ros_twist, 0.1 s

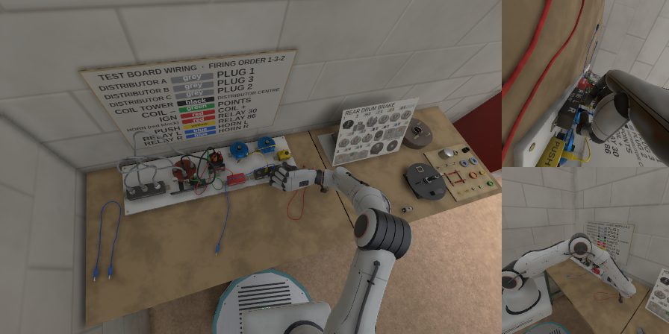R 725 -9 66, 75 55 -37, -57 82 4, 7, tips 24 46 154, 25 88 157, 9 62 105, -14 57 92, -30 56 84. Base. Camera 300 244 989, 42 -14 -89, -9 -99 11

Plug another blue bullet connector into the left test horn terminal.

twist: {linear: {x: -0.087, y: -0.070, z: 0.039}, angular: {x: -0.48, y: 0.67, z: -0.02}}
gripper: {position: 0.007}
thumb: {thumb_x: 0.000, thumb_y: 0.000, thumb_z: 0.000}
index: {index_x: 0.000, index_y: 0.000, index_z: 0.000}
middle: {middle_x: 0.000, middle_y: 0.000, middle_z: 0.000}
ring: {ring_x: 0.000, ring_y: 0.000, ring_z: 0.000}
little: {little_x: 0.000, little_y: 0.000, little_z: 0.000}
cmd_vel: {linear: {x: 0.000, y: 0.000}, angular: {z: 0.00}}
